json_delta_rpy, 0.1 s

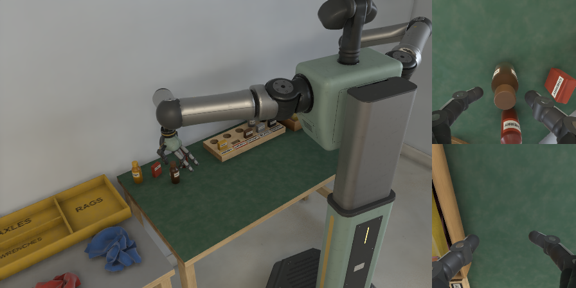R 446 -317 149, 0 0 -100, -97 -22 0, 61, tips 0 -40 145, 23 101 131, 0 39 147, -23 103 129. L 410 543 102, 0 0 -100, 74 67 0, 52, tips 0 35 145, 23 -103 129, 0 -34 147, -23 -103 129. Base. Camera -879 807 1083, 78 -28 -57, -37 -93 -6

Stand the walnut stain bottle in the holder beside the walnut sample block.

{"left": {"grip": 0.35, "thumb": {"thumb_x": 0.0, "thumb_y": -3.0, "thumb_z": 0.0}, "middle": {"middle_x": 0.0, "middle_y": 3.0, "middle_z": 0.0}}}
